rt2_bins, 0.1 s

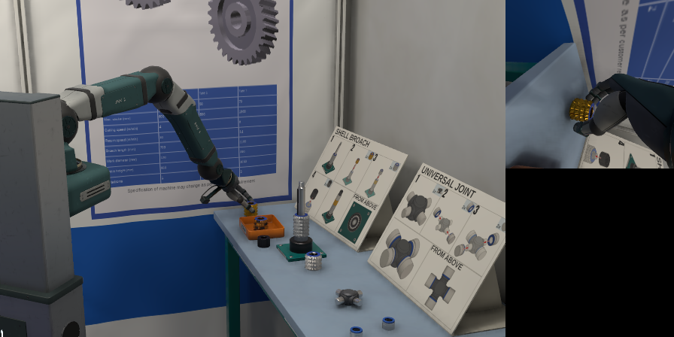R 773 -175 31, 34 -59 -73, 87 50 0, 52, tips 15 13 125, 21 80 126, 4 80 125. Camera -1213 -1043 746, 89 38 -26, 39 -92 -1

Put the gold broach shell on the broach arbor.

0 128 128 128 128 128 128 130 128 133 127 128 124 127 128 126 127
